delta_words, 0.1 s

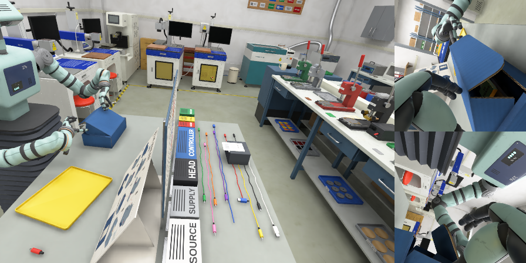R -538 562 912, 37 30 88, -82 -34 46, 76, tips 13 -5 105, 17 84 105, 3 84 105. L -475 550 1126, 42 90 -15, 2 16 99, 76, tips 12 5 104, 18 -83 106, 4 -84 105. Base. Camera 1538, 5 51 86, 99 -11 0

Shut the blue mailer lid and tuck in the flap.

R right 4 up 3 away 2 cw 1 tipright 2 close 1t500500500i500499500m500500500 L right 0 tipaway 0 close 1t500500500i500500500m500501500
